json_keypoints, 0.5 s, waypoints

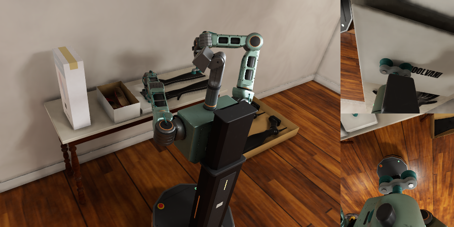R 409 -192 1111, 0 0 -100, 0 -100 0, 40. L 694 -19 776, 0 0 -100, 100 0 0, 0. Camera -766 832 1942, 65 -47 -60, -54 -84 8
{"right": {"points": [409.5, -192.0, 1231.2, 409.4, -162.0, 1111.2, 409.4, -222.0, 1111.2]}, "left": {"points": [694.2, -19.6, 895.7, 703.9, -19.1, 775.6, 683.9, -19.2, 775.7]}}

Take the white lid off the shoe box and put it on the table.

{"right": {"points": [409.4, -192.2, 1231.1, 409.3, -162.2, 1111.1, 409.3, -222.2, 1111.1]}, "left": {"points": [693.9, -19.5, 892.8, 723.7, -18.8, 772.8, 663.7, -19.4, 772.9]}}
